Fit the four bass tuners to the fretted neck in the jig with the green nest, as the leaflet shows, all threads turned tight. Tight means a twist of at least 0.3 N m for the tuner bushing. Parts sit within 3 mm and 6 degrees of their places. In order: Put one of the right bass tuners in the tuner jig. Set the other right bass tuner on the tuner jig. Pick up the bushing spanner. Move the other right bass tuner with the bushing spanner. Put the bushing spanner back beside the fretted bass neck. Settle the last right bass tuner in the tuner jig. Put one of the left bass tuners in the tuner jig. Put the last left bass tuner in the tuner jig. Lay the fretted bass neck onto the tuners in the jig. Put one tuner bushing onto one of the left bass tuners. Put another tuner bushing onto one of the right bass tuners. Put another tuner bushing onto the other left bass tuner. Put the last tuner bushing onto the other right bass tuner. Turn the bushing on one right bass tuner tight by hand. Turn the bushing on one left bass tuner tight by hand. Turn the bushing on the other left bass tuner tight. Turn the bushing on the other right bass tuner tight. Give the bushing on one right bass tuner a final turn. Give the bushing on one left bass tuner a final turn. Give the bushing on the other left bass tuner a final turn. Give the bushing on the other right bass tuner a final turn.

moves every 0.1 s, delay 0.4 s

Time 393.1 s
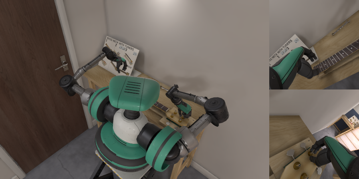C541 R585742456500600500600500492016t514529624i524561626m506560626r490543556l478541551e599659388 L476705539500600500432500427033t515477624i523429625m506429625r490460566l479461560e398686472

R501499499502440500500r500501503e511506450
R501499499502449500500r500500502
R501499500502459501500e500495479
R502499500501465501500r500499501
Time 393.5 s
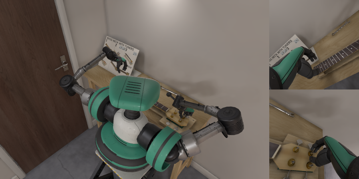C541 R585742456500600498563501577018t515530624i524563625m506563625r490541563l478539558e607659368 L476705539500600500432500427033t515477624i523429625m506429625r490460566l479461560e398686472

R502498501501467500500e502504491
R502499501501468500500r500500501e508524491
R503500501501468500500e512540490
R503500500501468500500e510544495
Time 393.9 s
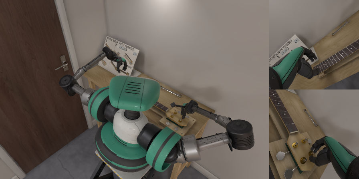C541 R585742456500600499512501599017t515530624i524563625m506563625r490541565l478539559e608658358 L476705539500600500432500427033t515477624i523429625m506429625r490460566l479461560e398686472

R503500500500463500500e508547502
R502500500500455500500e505545514
R501501500500447500500
R501501501501442500500
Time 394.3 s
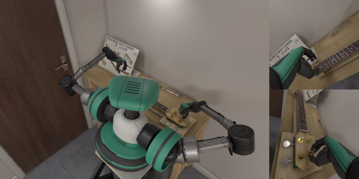C541 R585742456500600500467500594017t515531624i524563625m506563625r490540566l478539559e611671355 L476705539500600500432500427033t515477624i523429625m506429625r490460566l479461560e398686472

R500500502501439500500e491510552
R499501501500438499500
R499500501500438499500e481498559
R499501501500438498500e477494556
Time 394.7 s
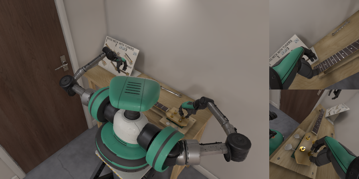C541 R585742456500600500417500556017t515531624i524563625m506563625r490540566l478539559e612685365 L476705539500600500432500427033t515477624i523429625m506429625r490460566l479461560e398687472

R500500502500438498500
R499500501500438498500e475493543
R499502501500438498500e476487536
R500505501500438497500e479482528
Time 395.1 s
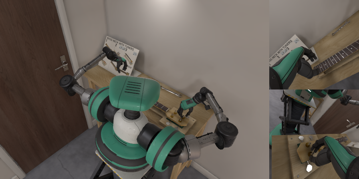C541 R585742456498600501403499474017t515531624i524563625m506563625r490540566l478539559e605686386 L476705539500600500432500427033t515477624i523429625m506429625r490460566l479461560e398686472

R501507500500447497500e485485519
R501509499500468497500e493494509
R501507500e498501502
Re499502501
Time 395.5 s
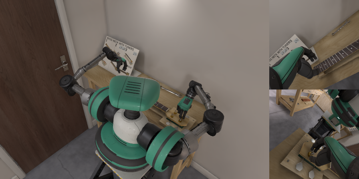C541 R585743457497600501456500410017t515531624i524563625m506563625r490540566l478539559e596681400 L476705539500600500432500427033t515477624i523429625m506429625r490460566l479461560e398686472

hold
Ri499500500
hold
R501502500t500501500i499499500m500499500
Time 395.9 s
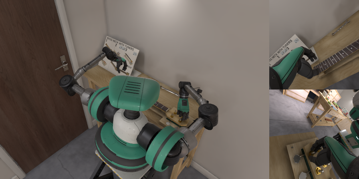C541 R585745456499600500493500400017t515531624i524563625m506563625r490540566l478539559e594681402 L476705539500600500432500427033t515477624i523429625m506429625r490460566l479461560e398686472

Rt500505500i500496500m500495500
hold
Ri500495500m500495500
R501502500t500506500i500501500m500495500
Rt500505498i500498499m500498499
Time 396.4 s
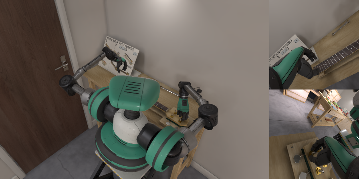C541 R585745456499600500493500400016t515531624i523563625m506562625r490540566l478539559e594680402 L476705539500600500432500427033t515477624i523429625m506429625r490460566l479461560e398686472

Rt501511496i499495498m500496497r500500498l501501499
Rt501515494i499491497m500494496r500500497l501501497
R501502500500502500500
R501502500500519500500r500500497
R502502499500542500500i498493498r500500497l500500498e508506492
R502501499499558500500t503514496l500500498
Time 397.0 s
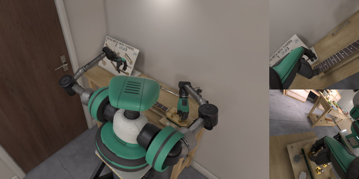C541 R585745457499600500493500400011t515534624i524561625m506558625r490540565l479539559e594680403 L476705539500600500432500427033t515477624i523429625m506429625r490460566l479461560e398686472

R502501499499563500500r500500497l500500498
R501501499499563500500t506514496r500500497l500501498e524506463
R502501498500563499500
R501501498500563500500t507513496r500501497l500501498e525498448
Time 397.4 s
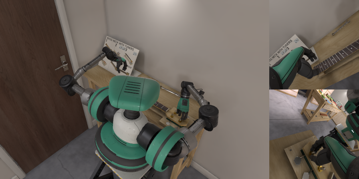C541 R585745457499600500458500409009t512534624i524559625m507558625r490540561l479540555e597683399 L476705539500600500432500427033t515477624i523429625m506429625r490460566l479461560e398686472

R501501498500563500500
R501501498500563501500e517492443
R501500498500563501500t508514496m499492496r499501499l500501499
R500500498500559501500
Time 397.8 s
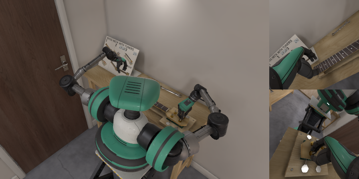C541 R585746457500600500402500482009t512535624i523559625m506559625r490541558l479541553e607684383 L476705539500600500432500427033t515477624i523429625m506429625r490460566l479461560e398686472

R500500498500553501500e502480464
R499500499500547501500t508513496i499493498r500502499e499471475
R498500499501541501500 Le499500499
R498500499501537501500e496475492
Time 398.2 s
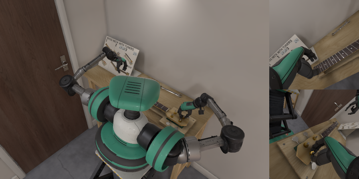C541 R585746456500600500416501554009t512535624i523560625m506559625r490542557l478542552e612680362 L476705539500600500432500427033t515477624i523429625m506429625r490460566l479461560e398686472

R497500498500534501500e498487494
R497501498499536501500e501505496 Le500499500
R497501499499539501500e504520498 Le499499500
R498501499500542500500e504527504
